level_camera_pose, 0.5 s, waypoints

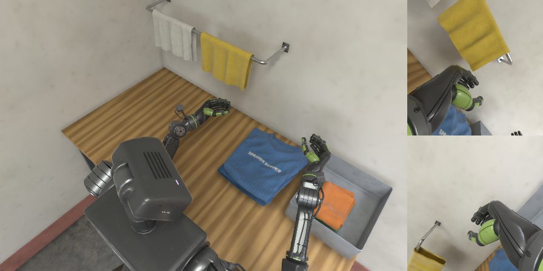R 386 785 645, -29 -16 94, 96 -1 29, 24, tips 15 27 124, 21 66 125, 4 66 125, -12 67 122, -27 69 109. L 95 807 834, 98 -14 -12, -12 0 -99, 30, tips 15 -24 124, 21 -69 125, 4 -70 125, -12 -70 122, -28 -73 109. Base. Camera 1924, 0 76 65, 100 0 0
R596696411471484594596499529024t500500500i500500500m500500500r500500500l500500500 L524702458598486488488500401030t500500500i500500500m500500500r500500500l500500500 B500500500

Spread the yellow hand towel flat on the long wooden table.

R597697411471485594596499529024t500501500r500501500 Li500499500 B498541500
